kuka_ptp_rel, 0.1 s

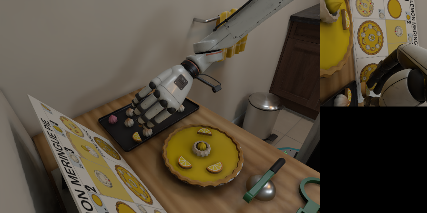R joints 49 39 92 -67 -41 16, 676 -510 948, 46 -55 -69, 86 48 20, 16, tips 19 46 176, 30 85 179, 6 82 178, -18 77 173, -40 80 155. Torso joints 517. Camera 991 -122 1370, -56 -57 -60, -68 73 -6

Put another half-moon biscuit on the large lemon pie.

PTP_REL {A1 1.27, A2 0.93, A3 -1.90, A4 -3.43, A5 -6.84, A6 3.11}
GRIP(0.1)
